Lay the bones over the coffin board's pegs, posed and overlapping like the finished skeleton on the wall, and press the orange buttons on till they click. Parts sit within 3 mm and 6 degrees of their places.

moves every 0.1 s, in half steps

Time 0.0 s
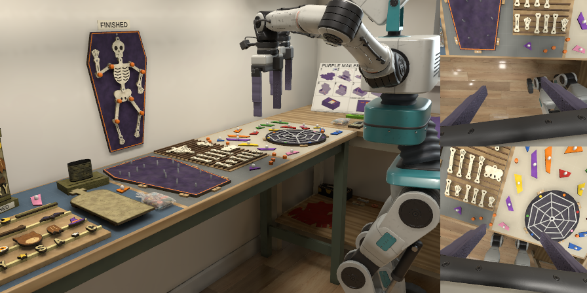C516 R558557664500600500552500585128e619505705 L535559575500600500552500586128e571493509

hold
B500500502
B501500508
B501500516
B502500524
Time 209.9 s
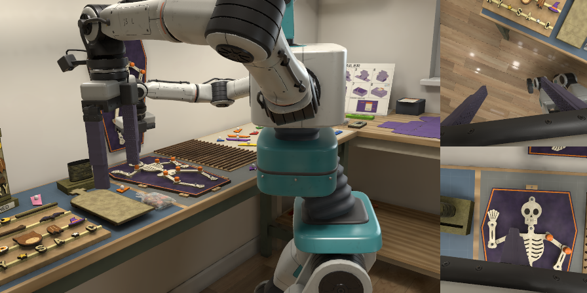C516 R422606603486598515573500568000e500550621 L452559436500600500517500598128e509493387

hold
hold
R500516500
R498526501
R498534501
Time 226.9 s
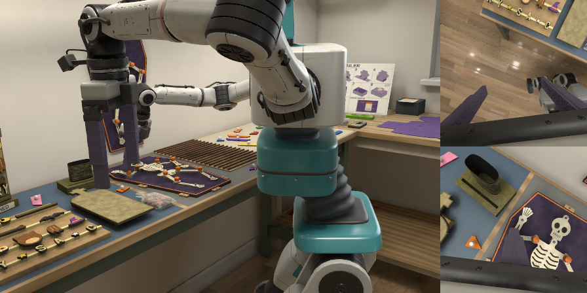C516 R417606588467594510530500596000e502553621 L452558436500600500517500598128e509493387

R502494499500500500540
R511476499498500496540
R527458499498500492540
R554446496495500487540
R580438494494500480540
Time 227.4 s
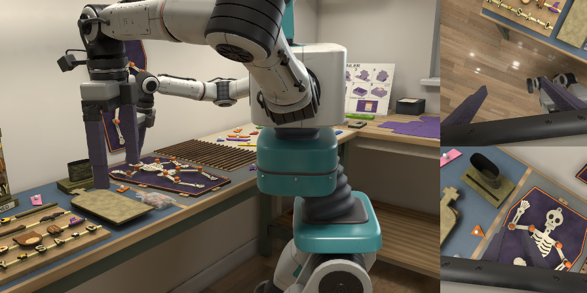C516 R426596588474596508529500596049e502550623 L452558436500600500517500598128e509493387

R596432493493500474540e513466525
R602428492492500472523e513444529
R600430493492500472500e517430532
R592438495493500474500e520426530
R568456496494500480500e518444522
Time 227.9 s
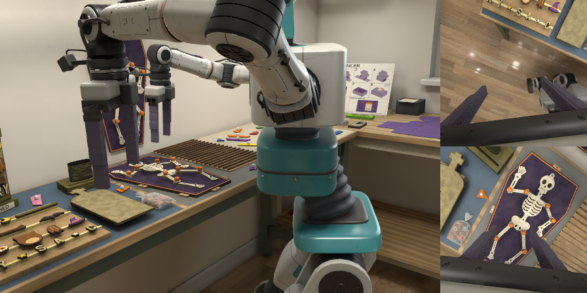C516 R451578586496600502529500596080e507535631 L452559436500600500517500598128e509493387

R541474496495502487500e510464511
R517490498e505484504
Re500494500
R500500500
R500500500
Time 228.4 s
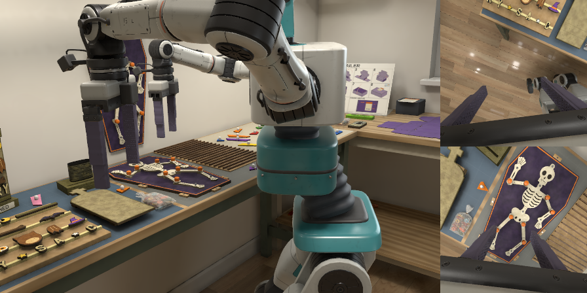C516 R454576585500600500530500595080e509530633 L452558436500600500518500598128e509493387

hold
hold
hold
hold
hold
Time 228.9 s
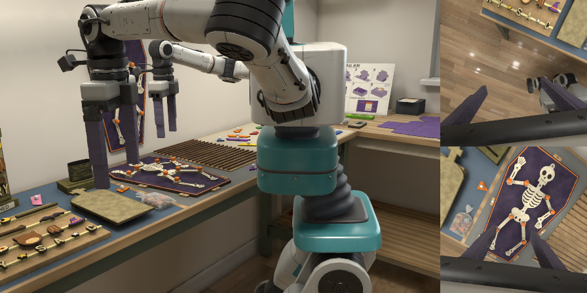C516 R455576585500600500530500595080e509530633 L452559436500600500517500598128e509493387

hold
hold
hold
hold
hold
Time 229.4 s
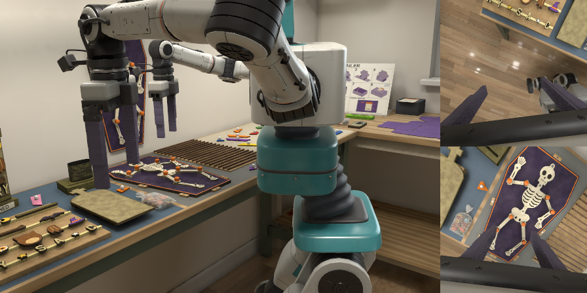C516 R455576585500600500530500595080e509530633 L452559436500600500517500598128e509493387

done
